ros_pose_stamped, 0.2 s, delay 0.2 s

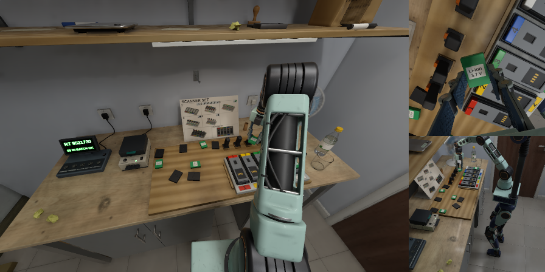R 575 -193 160, 1 0 -100, -66 -75 -1, 41. Base. Camera 4 130 703, 74 -4 -67, -5 -100 0
pose: {position: {x: 0.5750, y: -0.1925, z: 0.1602}, orientation: {x: -0.935, y: 0.355, z: -0.003, w: 0.002}}
gripper: {position: 0.0406}
base: {forward: 0.0000, left: 0.0000, turn_left: 0.000}

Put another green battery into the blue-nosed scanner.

pose: {position: {x: 0.5014, y: -0.2573, z: 0.1388}, orientation: {x: -0.989, y: 0.146, z: -0.002, w: 0.001}}
gripper: {position: 0.0298}
base: {forward: 0.0001, left: 0.0000, turn_left: 0.000}
